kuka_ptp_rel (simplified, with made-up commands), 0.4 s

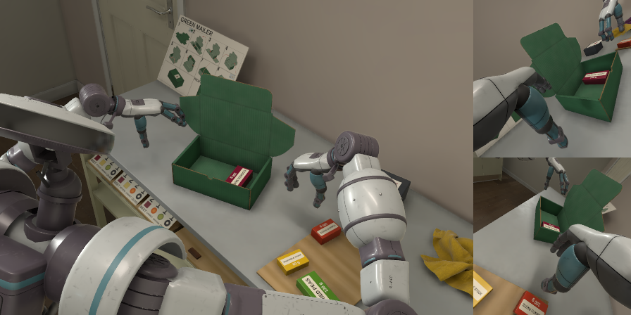R joints 80 60 -39 102 96 -78 -37, 702 -310 129, -1 1 -100, 37 93 1, 73, tips 21 11 153, 30 105 155, 6 105 155. L joints 60 46 -18 114 67 -59 -7, 750 205 139, 30 -27 -91, -69 60 -41, 119, tips 21 14 152, 29 -128 154, 6 -130 154. Torso joints 393. Base. Camera -271 -556 1059, 70 34 -63, 45 -89 2

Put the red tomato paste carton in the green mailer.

R: PTP_REL {A1 -5.80, A2 7.68, A3 1.38, A4 -0.28, A5 2.03, A6 5.85, A7 -1.67}
R: GRIP(73.9)
L: PTP_REL {A1 0.06, A2 -0.05, A3 -0.04, A4 -0.19, A5 0.07, A6 0.01, A7 -0.12}
